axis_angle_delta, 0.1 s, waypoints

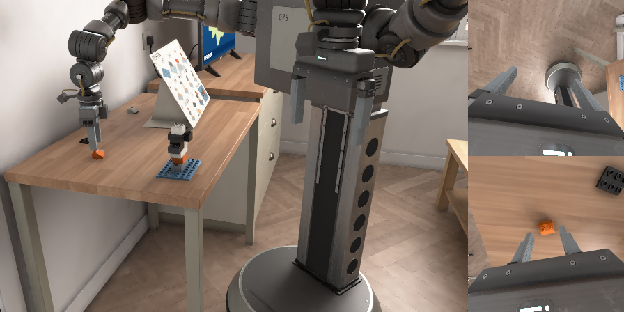R 554 -408 51, 0 0 -100, -54 -84 0, 50. L 459 371 307, 0 0 -100, 0 -100 0, 110. Base. Camera 952 759 516, -58 -72 -40, -79 62 2

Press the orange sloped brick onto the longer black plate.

right position: 0.0 0.0 0.0; rotation: -0.18 -0.85 -0.50 0.1
left position: 0.0 0.0 0.0
base: 0.0 0.0 0.0
